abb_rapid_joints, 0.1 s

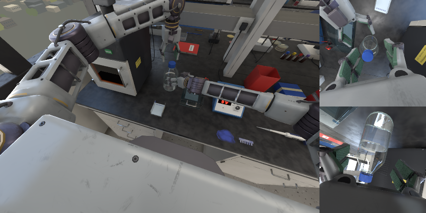R joints 77 28 -100 95 -159 30 -113, 674 93 154, 65 58 -49, -67 75 0, 112. L joints 92 31 -82 75 -91 98 -105, 672 151 302, 1 -1 -100, -51 86 -1, 68. Torso joints 503. Camera 96 22 657, 53 17 -83, 31 -95 0
T_ROB_R: MoveAbsJ [77.3,27.6,-100.2,95.0,-159.2,30.1,-113.1], vmax, fine, tool0;
T_ROB_R: g_MoveTo 112.0;
T_ROB_L: MoveAbsJ [91.7,30.7,-81.5,75.4,-91.3,98.4,-104.5], vmax, fine, tool0;
T_ROB_L: g_MoveTo 68.3;
Set_torso [503.4];

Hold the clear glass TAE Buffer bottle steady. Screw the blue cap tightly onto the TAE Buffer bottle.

T_ROB_R: MoveAbsJ [78.6,31.8,-100.3,100.9,-158.5,31.7,-113.2], vmax, fine, tool0;
T_ROB_L: MoveAbsJ [92.1,34.1,-80.6,81.8,-89.7,100.1,-101.4], vmax, fine, tool0;
